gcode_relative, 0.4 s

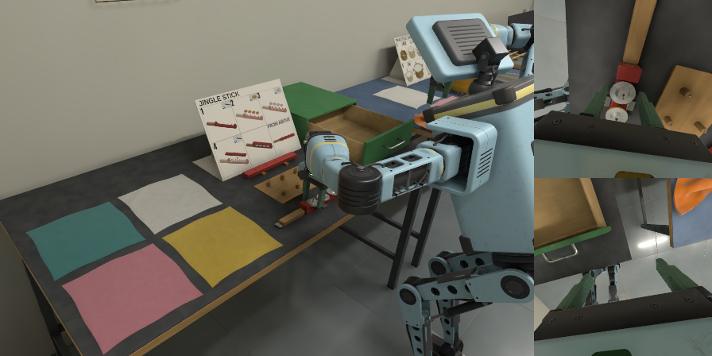R 394 -285 229, 0 0 -100, 0 -100 0, 110. L 383 429 31, 0 0 -100, 100 5 0, 50. Base. Camera -328 1261 749, 64 -57 -51, -65 -76 3

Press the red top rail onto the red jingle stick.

T2 G91 G1 X0.2 Y0.0 Z5.4 A0.0 B0.0 C0.0 S58.2
